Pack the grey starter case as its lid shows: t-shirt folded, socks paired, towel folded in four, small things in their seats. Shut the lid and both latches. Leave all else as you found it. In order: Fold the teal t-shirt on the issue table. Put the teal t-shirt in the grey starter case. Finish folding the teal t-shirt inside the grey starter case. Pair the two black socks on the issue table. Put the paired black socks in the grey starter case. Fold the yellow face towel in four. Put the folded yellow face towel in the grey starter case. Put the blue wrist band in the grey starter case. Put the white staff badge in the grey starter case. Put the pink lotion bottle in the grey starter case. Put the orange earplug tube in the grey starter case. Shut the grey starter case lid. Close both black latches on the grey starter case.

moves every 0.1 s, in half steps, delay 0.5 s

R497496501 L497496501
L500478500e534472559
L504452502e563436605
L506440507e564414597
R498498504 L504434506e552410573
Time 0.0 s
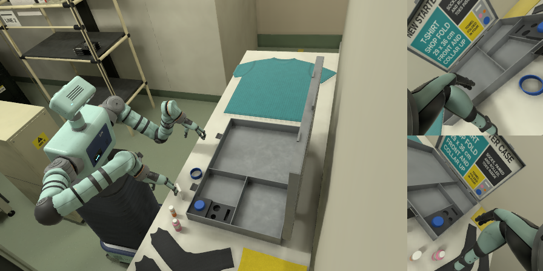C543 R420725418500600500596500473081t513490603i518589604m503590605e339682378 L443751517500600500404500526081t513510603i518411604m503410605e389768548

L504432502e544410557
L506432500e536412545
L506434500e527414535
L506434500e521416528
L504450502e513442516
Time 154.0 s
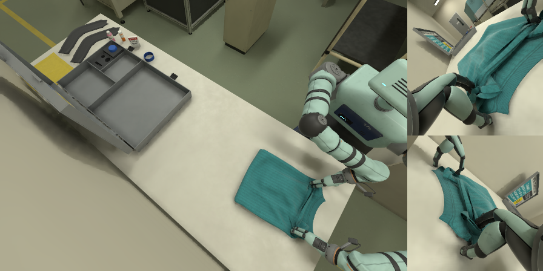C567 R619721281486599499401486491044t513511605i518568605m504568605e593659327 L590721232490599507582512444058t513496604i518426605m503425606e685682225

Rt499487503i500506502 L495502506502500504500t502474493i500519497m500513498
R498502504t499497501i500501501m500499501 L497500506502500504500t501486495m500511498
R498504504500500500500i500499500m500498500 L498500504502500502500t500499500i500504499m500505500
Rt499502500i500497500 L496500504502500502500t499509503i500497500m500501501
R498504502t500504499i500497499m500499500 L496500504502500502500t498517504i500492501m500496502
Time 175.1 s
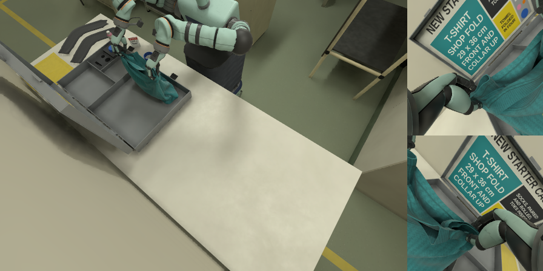C567 R396665430494600493438491422002t515534603i520548605m503549605e382637518 L439665395495600493562509578002t509467604i522456604m505448606e529632404

R496508496 L497506494
R500500502m501491496 L500498500500500500500
L502496504
hold
hold
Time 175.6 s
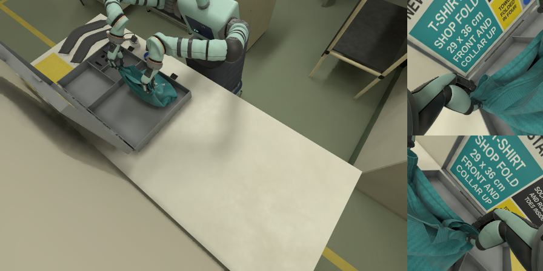C567 R388677420500600500437500422002t515533603i519548605m503549604e382643511 L431677386500600500562500578002t509467604i522456604m505448606e522638401

hold
hold
hold
hold
hold
hold
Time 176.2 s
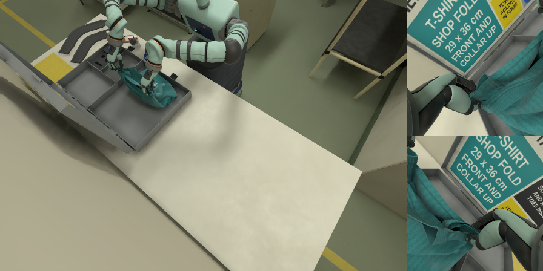C567 R388679419500600500437500422002t515533604i519548605m504548604e382644510 L430679385500600500562500578002t509467604i522456604m505448606e521639401

R504496502 L504496502 B501500500
R506496505 L506496505 B502500500
R507496507 L505498509 B504500500
R507498511 L509498511 B506500500
R509498513 L511496511 B507500500
R513498515 L513496513 B508500499
R514496517 L514496517 B510500499
R516496518 L516498520 B511500500
R516496520 L518498520 B512499500
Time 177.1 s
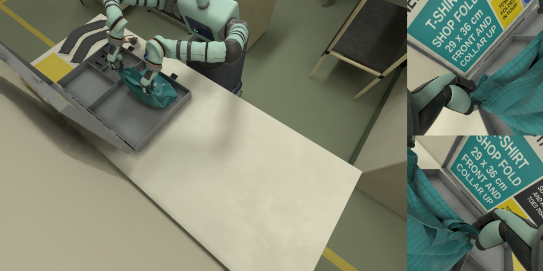C567 R388679419500600500437500422002t515533604i519548605m504548604e381644509 L431679385500600500562500578002t509467604i522456604m505448606e521639400

R518496522 L520496522e512490503 B514499499
R520496524 L518496524 B515500499
R520496524 L520496524 B515500500
R522496522 L524498524 B515500500
R524496524 L522496526 B516500499
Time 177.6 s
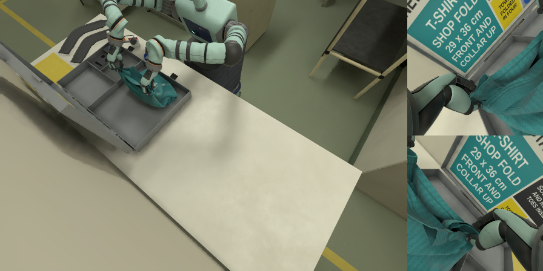C567 R388679419500600500437500422002t515533604i519548605m504548604e378643509 L431679385500600500563500578002t509467604i522456604m505448606e521638396

R524496526 L522496526 B516500499
R520498526 L522498526 B516500500
R522498526 L522498526 B516500500
R522496524500498500500 L522496524 B515500499
R520496524 L522496524 B515500499
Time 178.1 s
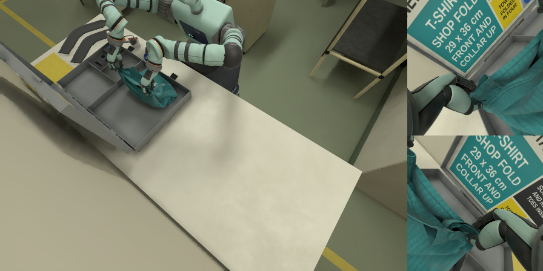C567 R388679419500600500437500422002t515533604i519548605m504548604e372641506 L431679385500600500563501578002t509467604i522456604m505448606e520635391

R520496524 L520496526 B515500500
R518496522 L518496522 B514500500
R518496520 L518496520 B512499499
R516496518 L516496520 B511499499
R514496519 L514496519 B510500500
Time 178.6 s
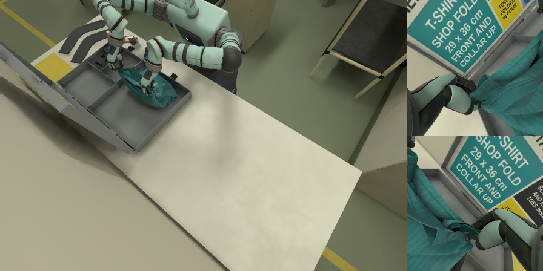C567 R388679419500600500437499422002t515533604i519548605m504548604e366640503 L430679385500600500563501578002t509467604i522456604m505448606e519633385

R513498515 L513498515 B509500500
R513498511 L513498511 B508500500
R509496509 L509496511 B506500500
R507496509 L505496509 B504500500
L505496507 B503500500
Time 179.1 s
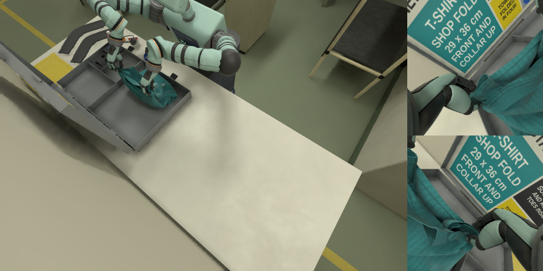C567 R388679419500600499437499422002t515533604i519548605m504548604e361639501 L430679385500600500563501578002t509467604i522456604m505448606e517632380

hold
hold
hold
R502496502
hold
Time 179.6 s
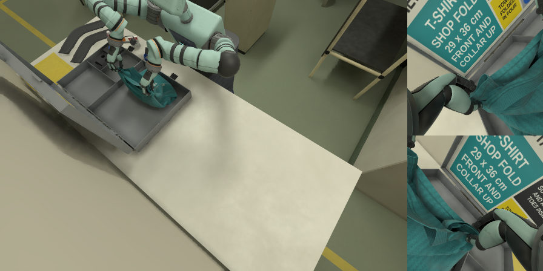C567 R388679419500600500437500422002t515533604i519548605m504548604e358638499 L430679385500600500563500578002t509467604i522456604m505448606e516631377

hold
R495508493502500498500 L497506494502500498500
R489518485504500496500 L489518485504500496500
R482528476507500495500 L482528478506500497500
R479536472507500495500 L479536472507500495500
R477538472507500495500 L477538470507500493500
R477538472509500493500 L477538470509500493500
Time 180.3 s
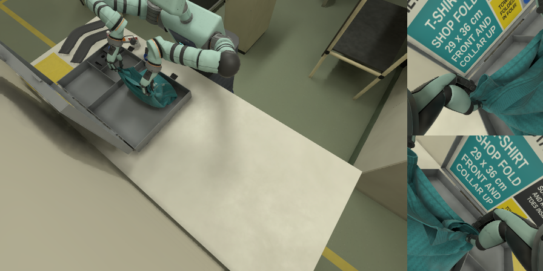C567 R388679419500600500437500422002t515533604i519548605m504548604e358638498 L430679385500600500563500578002t509467604i522456604m505448606e516631377

R477538472509500493500 L477538470509498495500
R479538472509500493500 L479538472509498495500
R477538470509500493500 L479538472509500493500
R477540472509500493500 L477538470509500493500
R477538472509500493500 L477538470509500493500
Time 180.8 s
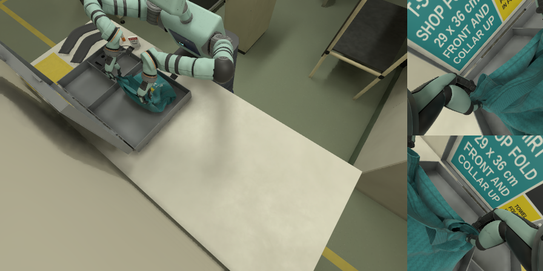C567 R382688412505600506437508422002t515533604i519548605m504548604e357643493 L425688378505600506563492577002t509467604i522456604m505448606e511636374

R477538472509500493500 L477538472509500493500
R477540472509500493500 L477540472511500493500
R479540472509500493500t502527486 L477540472511500493500
R479540472509500493500 L479540470509500493500
R479536472509500493500 L481538472509500495500
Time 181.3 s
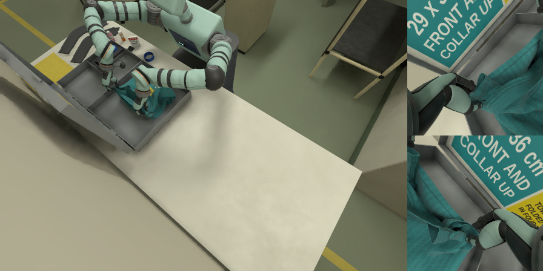C567 R376699404512598516438520424002t515533604i519547605m504548604e357650485 L419699370513598515561480577002t509467604i522456604m505448606e502644372

R484530478507500495500 L484530480506500497500
R489520487504500496500 L489518487504500496500
R496508496 L496506496
hold
L502496502498500502500
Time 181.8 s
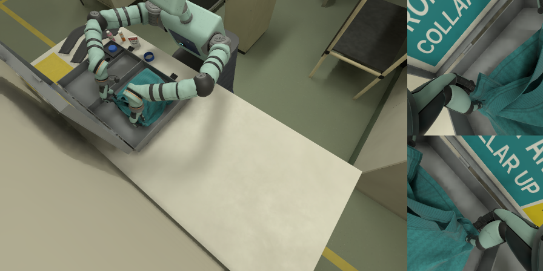C567 R369711396520595525441532426002t515533604i519547605m504548604e360657476 L412711361521594525559467574002t509467604i522456603m505448606e492653371

hold
R500498502 L502498500
hold
hold
hold
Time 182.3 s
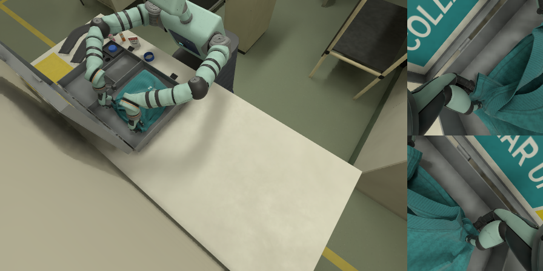C567 R366716392523593529442538428002t515533604i519547605m504548604e362661471 L409716358524593530558462572002t509467604i522456603m505448606e487657372

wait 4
R500498500t501525488i498484493m500493497 L500500502t507475488i494511495m499512495
R500500500498500500500t501523489i498485493m500494497 L498502500t506478490i495509496m499511495
R498504498498500502500t500517493i499489496m499495498 L498502498498500502500t506484494i497507498m499509497
R498506498498500502500t499505498i499497499m499500500 L498504496t506496499i499500500m500504498
R498504498498500502500t498495500i499504500m500504501 L498504496496500502500t505505501i499494501m500500499
R496502498496500504500i499503500m500503500 L498502496i499496500m500502499
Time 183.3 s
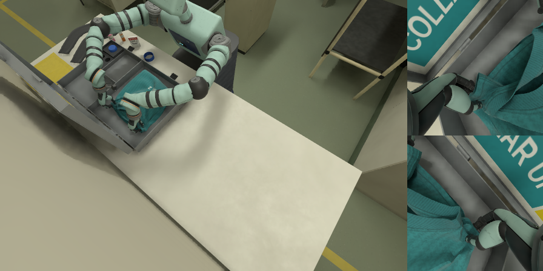C567 R366716392523593529442537428002t515533604i519547605m504548604e362661471 L409716358523593529558463572002t509467604i522456604m505448606e487657372

R498502498t499492500i500507500m500506500 L498500498498500502500t504508500i499493500m500497499
R498498498498500502500i500505500m500503500 L498498498498500504500t503504500i499497500m500499500
R498496498498500502500t499491500i500505500m500505500 L500498498496500504500t502508499i500494500m500494500
R500496498496500502500m500503500 L500498500t501505499i500498500m500497500
R500498500496500502500i500504500m500504500 L500496500498500502500t500508499i500495500m500495500
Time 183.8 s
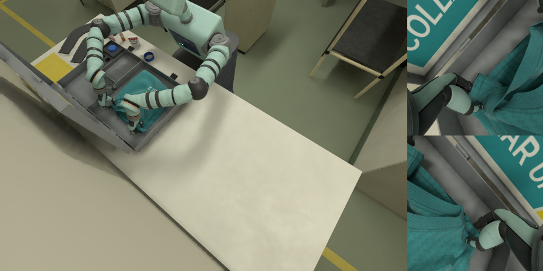C567 R365718391522594527441535427008t513530604i518550605m503550605e362662471 L408718357522594527559465573009t511471605i518450605m503448606e487658372

R500498500498500502500t501499500m500503500 L498496500498500502500t500504500i500497500
R500498500498500504500t501498500i500504500m500505500 L498498498496500504500t499503501i500495500m500495500
R498498498496500504500i500503500 L500498498496500504500i500496500m500496500
R496496496493500505500t500496500i500505500m500505500 L498496496493500505500t499503500i500495500m500495500
R493496491491500507500m500503500 L493496491491500507500t499502500
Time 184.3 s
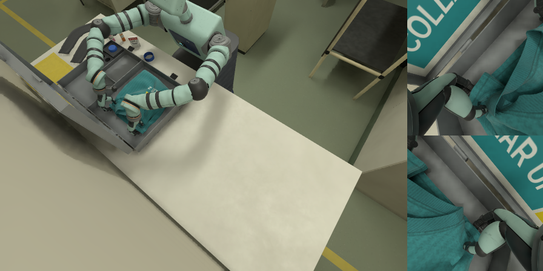C567 R364718390521595525441532426024t512520604i518556605m503556605e362662471 L407718356520595525559468574022t514479604i518444605m503444605e487659371

R484496480487500511500i500502500 L484494480487500511500
R477492472483500514500 L477492472483500514500
R478486474480500516500 L478486474480500516500
R486476481478500516500 L486476481478500516500
R493460491483500512500 L493460489483500512500
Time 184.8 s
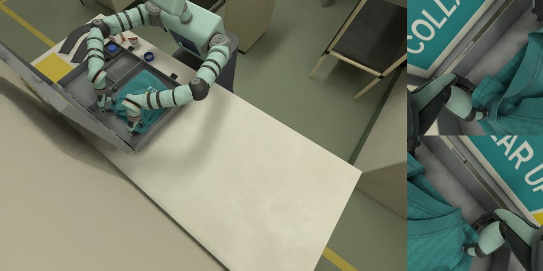C567 R363718388516596521440526425034t513516604i518563605m503563605e361663472 L406718354517596520560474575035t513485604i518437605m503437605e488659371

R496448498487500509500 L496446496487500511500e504474504
R500448500493500505500 L500446500e503472506
R504446502 L504446504498500502500e500482504
R505446507 L505446507e498486504
R505444509 L507446509e501480506
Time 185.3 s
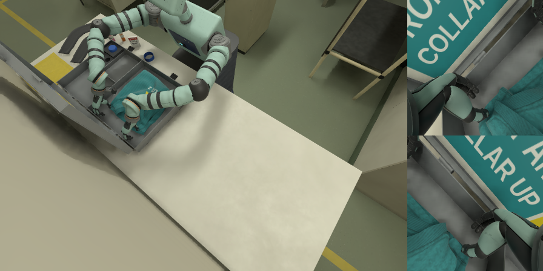C567 R358715381503600504437506422036t512515604i518564605m503563605e361663472 L400715347504600504563494578036t513486604i518436605m503439605e488659371

R509446513 L509444513
R511450515 L511450515
R511458513 L511460513
R509472509 L509472509
R506486505500500500500 L506484505
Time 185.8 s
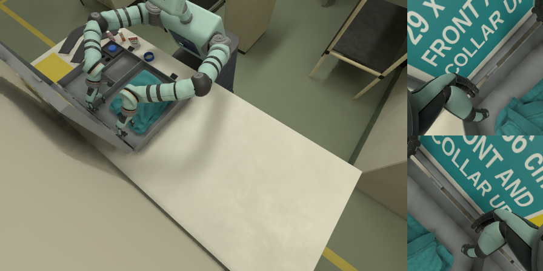C567 R357702381500600500437500422037t512515604i518564605m503564605e361656474 L400702347500600500563500578037t512486604i518436605m503436605e490652372

R502494502 L502494502
hold
hold
hold
hold
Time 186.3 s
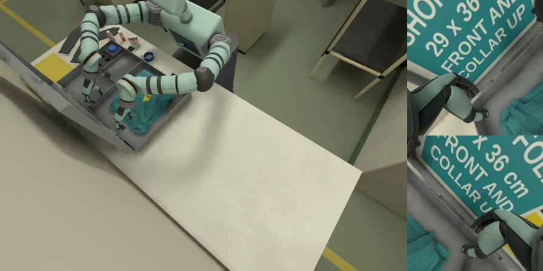C567 R360691384500600500437500422037t512515604i518564605m503564605e362650477 L402690350500600500563500578037t512486604i518436605m503436605e493646373

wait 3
L513496511500508500500
L524496522498516502500
L533496531498524502500
L539496538498530502500
L542498540498532504500
L542498542498532504500
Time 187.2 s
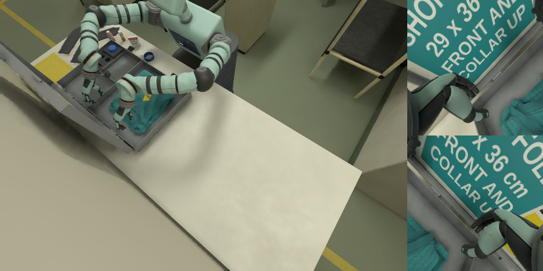C567 R360690384500600500437500422037t512515604i518564605m503564605e362650477 L402690350500600500563500578037t512486604i518436605m503436605e493646373

L542498542500532502500
L542496544500532504500
L542496544500532504500
L542496544500532504500
L542498546500532504500
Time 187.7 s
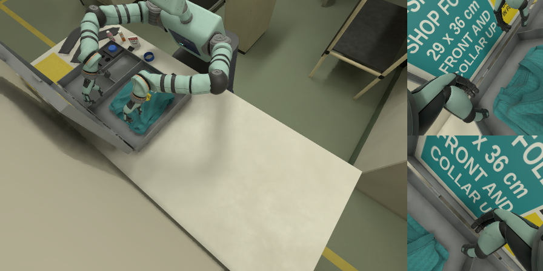C567 R360690384500600500437500422037t512515604i518564605m503564605e362650477 L412690359497600497581504559037t512486604i518436605m503436605e506647370

L540500546498532504500
L540504546499532506500
L540506548501534506500t500501500i500499500m500499500e545508508
L540510546501532506500
L540512546501532508500t500502500i500498500m500498500
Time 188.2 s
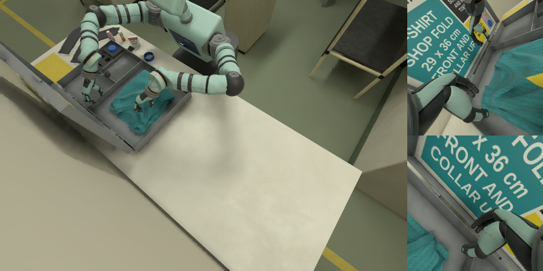C567 R360690384500600500437500422037t512515604i518564605m503564605e362650477 L424690370492600497594509532037t512486604i518436605m503436605e522649369

L540516548501532508500
L540520548501532508500t500502500i500498500m500498500
L540522548501532508500
L536522546503530508500t500502500
L529516537503524506500i500499500
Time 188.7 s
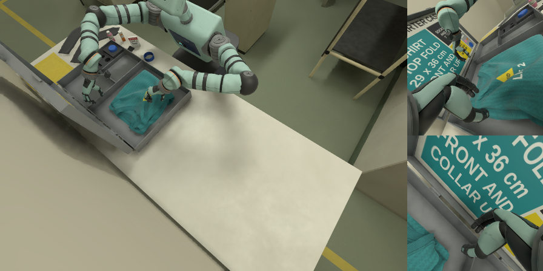C567 R360691384500600500437500422037t512515604i518564605m503564605e362650477 L435693383485599499599515502039t512486604i518435605m503435605e536652371

L519510528502516504500
L509506515
L501500506500504500500
hold
hold
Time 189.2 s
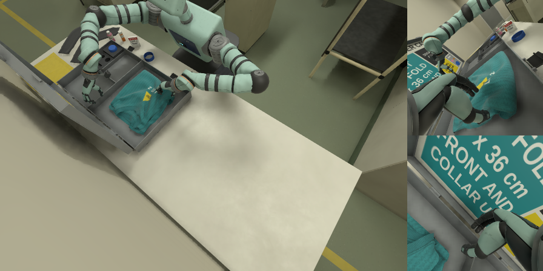C567 R360690384500600500437500422037t512515604i518564605m503564605e362650477 L445699395478597506594523474043t512489604i518433605m503433605e548655375

hold
hold
hold
hold
hold
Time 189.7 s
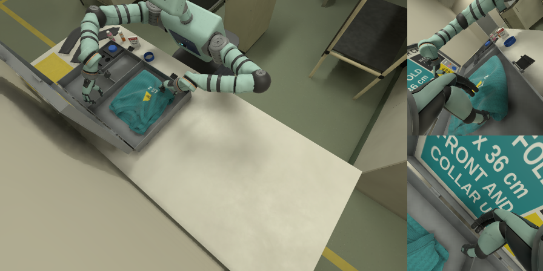C567 R360690384500600500437500422037t512515604i518564605m503564605e362650477 L447700397477597508592524468044t512489604i518433605m503433605e550656376

L498504500500506498500
L496512498498514496500
L492524495498520496500
L490536495498524496500
L492544497498516498500
L494544499
L496534502e483512492
Re500508496 L498522502
L500510502
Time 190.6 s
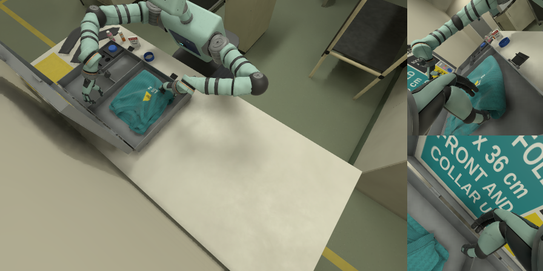C567 R360690384500600500437500422037t512515604i518564605m503564605e362650477 L446704397480597509589522460044t512489604i518433605m503433605e547658374

L500504502
hold
hold
Lt500499500
Li500501500m500501500
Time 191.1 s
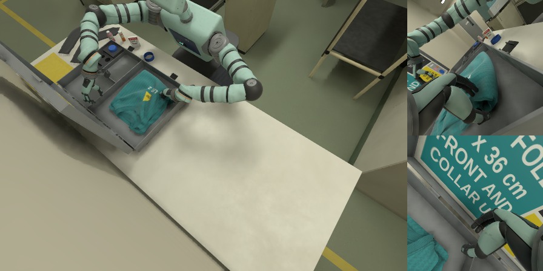C567 R360690384500600500437500422037t512515604i518564605m503564605e362649477 L444714396481598510586521453044t512489604i518433605m503433605e543663371

Lt500497500i500503500m500503500
Lt500496500i500502500m500501500
L498496504t501490499i500506499m500503499
Lt500498500i500502500m500501500
Lt500501500
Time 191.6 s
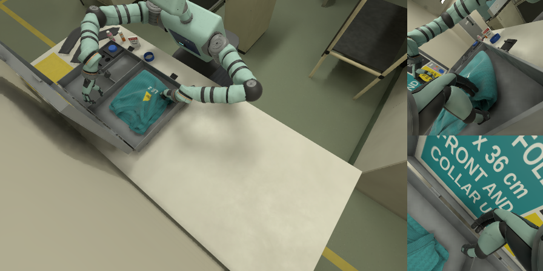C567 R360690384500600500437500422037t512515604i518564605m503564605e362650477 L444715396481598510586521453044t512489604i518433605m503433605e543663371

L502498502t500501500i500501500m500502500
Lt500497500m500501500
Lt501491499i500505500m500502500
Lt500498500i500503500m500504500
Lt500497500m500502500
L498496504t499501500i500501500m500501500
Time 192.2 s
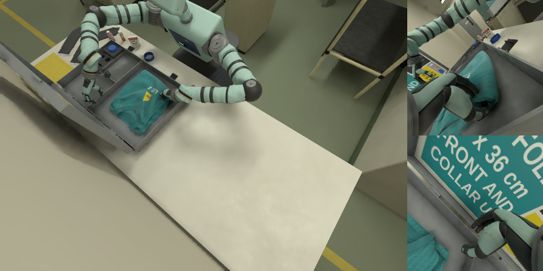C567 R360690384500600500437500422037t512515604i518564605m503564605e362650477 L444715396481598510586521453035t513483604i518437605m503435605e542663371

hold
Lt500494498i500505499m500503499
Lt500501500i500499500m500501500
Lt500495500i500503500m500502500
Lt501489498i500507499m500504500
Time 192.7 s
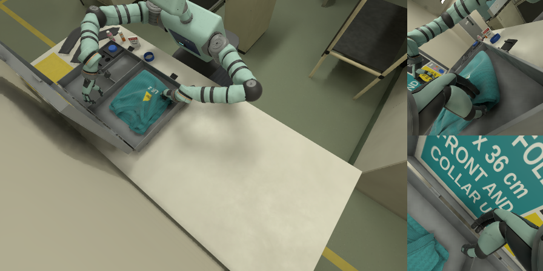C567 R360690384500600500437500422037t512515604i518564605m503564605e362650477 L444715396481598510586521453027t513479604i518440605m503439605e543663371

Lt502484495i500511497m500506498
Lt500503501i500499500m501500500
Lt500501501i500500501m500501500
Lt500497500i500504500m500502500
Lt501489496i500509498m500505499
Lt501488496i500509497m500506499
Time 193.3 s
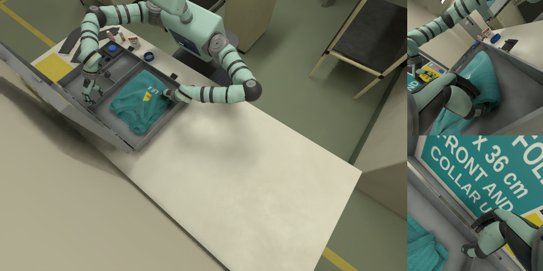C567 R360690384500600500437500422037t512515604i518564605m503564605e362650477 L444715396481598510586521453018t513473603i518445605m503441605e542663371

Lt501490496i499507497m500505499
Li499508497
L498498504t501491496m500503499
Li500509497
hold
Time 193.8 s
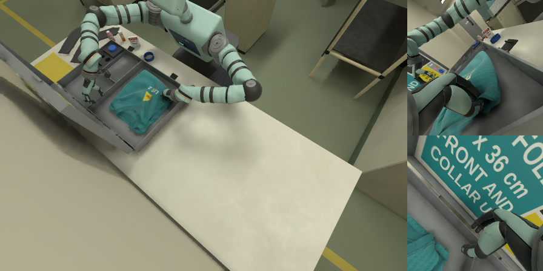C567 R360690384500600500437500422037t512515604i518564605m503564605e362650477 L444715396481598510586521453006t514466602i518450604m503445604e542663371

Lt501491497
Lm500503500
L500496502t501490497
Lt501490496i499510497m500504499
Lt501489496
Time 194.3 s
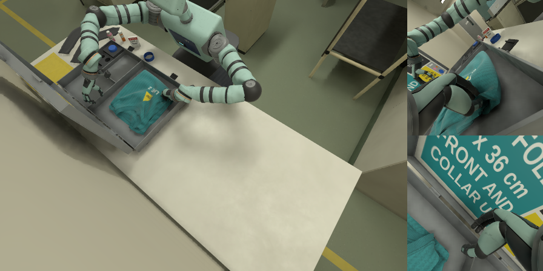C567 R360690384500600500437500422037t512515604i518564605m503564605e362650477 L443715396481598510586521453002t514464601i518451604m503450603e542664371

Li499511496
Li499511496m500504499
Lt501488495i499512496
hold
Lm501504498
Li500512495
Lt502487494
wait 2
L502486504504502498500
L502474504510500497500
L502464502517500496500
L504456502521500494500
L504454504525498492500
L501458506529498491500e486492497
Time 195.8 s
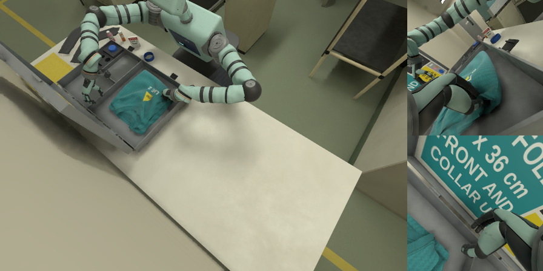C567 R360690384500600500437500422037t512515604i518564605m503564605e362650477 L443715396481598510586521453001t513464603i517451605m504451604e542663371

L501462506529498489500e484496494
L501466506527498489500m500504499e484502494
L502476504523498490500
L502484504515500493500
L502494504508500497500m500504498
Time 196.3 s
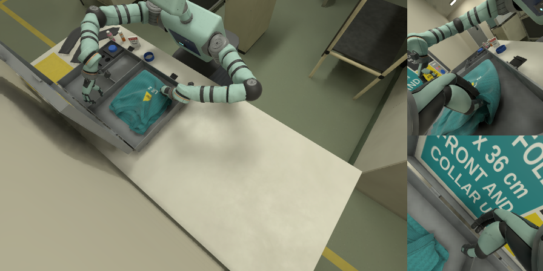C567 R360690384500600500437500422037t512515604i518564605m503564605e362650477 L444705397486596526587524458000t513464602i517451605m504451604e542662371

hold
hold
hold
hold
hold
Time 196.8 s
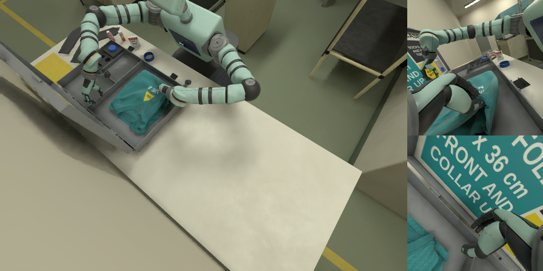C567 R360690384500600500437500422037t512515604i518564605m503564605e362650477 L445698399495588547590524464000t513464602i517451605m504452604e540661370

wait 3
L505490509496500500500
L513484515494500499500
L520482524490502503500
L523482530485502505500
L527490533481502506500
L527498533479502508500
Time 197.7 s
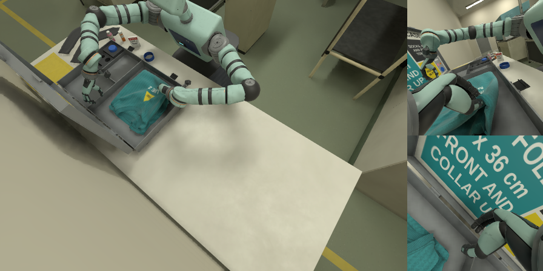C567 R360690384500600500437500422037t512515604i518564605m503564605e362650477 L445698399495587548590525465000t513464602i517451605m504452604e540662370

L522502526483502508500
L514502517489502505500
L507502511
hold
hold
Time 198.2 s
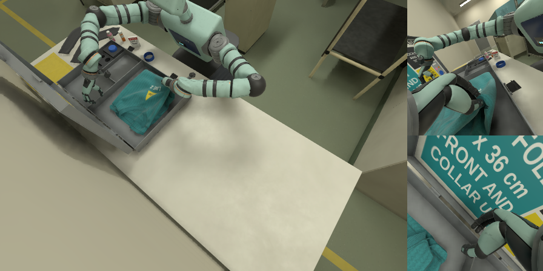C567 R360690384500600500437500422037t512515604i518564605m503564605e362650477 L450695404492592538589523461000t513464602i517451605m504452604e546657374

hold
hold
hold
hold
hold
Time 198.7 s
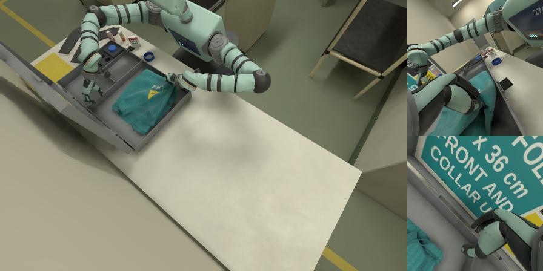C567 R360690384500600500437500422037t512515604i518564605m503564605e362650477 L453696408489595529588523458000t513464602i517451605m504452604e550656376

hold
L498506498500500498500
L494518495500500496500
L489528491501500494500
L485532487501502494500
L485534487498502496500
L483534484496500498500
L484532482494500497500e475514486
L482530482494500499500e473510487
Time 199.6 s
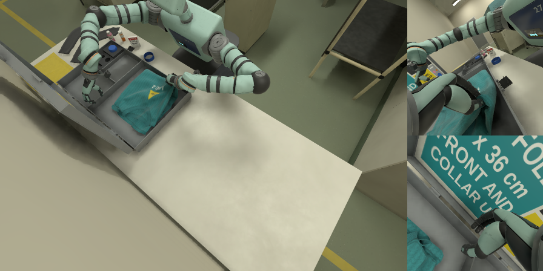C567 R360690384500600500437500422037t512515604i518564605m503564605e362650477 L453698407490595530588522458000t513464602i517451605m504452604e549657375

L482530480490500501500
L484530482488502501500
L487524487488500501500
L493514491490500503500
L496504498
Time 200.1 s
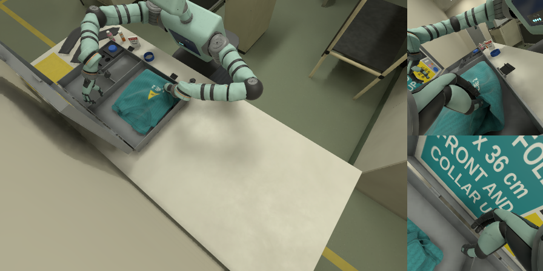C567 R360690384500600500437500422037t512515604i518564605m503564605e362650477 L448709402495596529588518457000t513464602i517451605m504452604e542661371

L500500502
hold
hold
hold
hold
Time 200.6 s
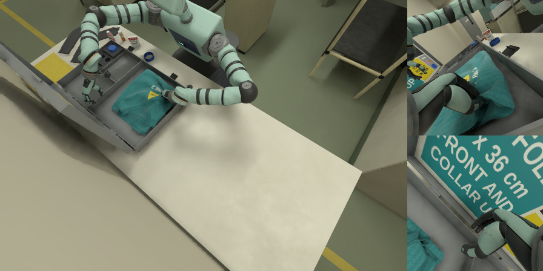C567 R360690384500600500437500422037t512515604i518564605m503564605e362650477 L444716397493598520588515454000t513464603i517451605m504452604e538664369

Lt501487495
Lt501491497i500509497m500502499
Lt500501500i501502499m500498500
Lt499508502i501497500m500496501
Lt499509502
Lt499512501i500493500m500494501
L500498502498500500500t500509501i500497501
L500498502498500502500t500509500i500495500m500492500
Lt500502500i500498500m499494500
Lt500503500i500494500m499492500
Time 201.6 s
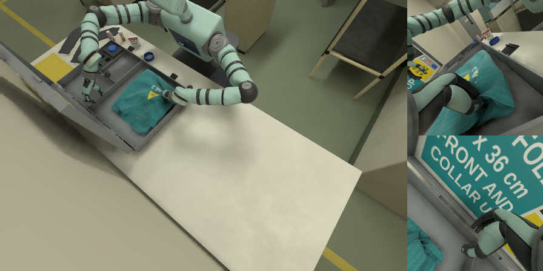C567 R360690384500600500437500422037t512515604i518564605m503564605e362650477 L444716397493598519588515454004t513467603i518451605m504450604e538664369

L500496502498500500500t500501500i500496500m500496500
L500496502496500502500t500504500i500492500m500497500
L500492504496500502500t500502500i500496500m500501500
L500468502492496501500t500505500i500495500m500497500
L496444498484490500500t500503500i500499500m500499500
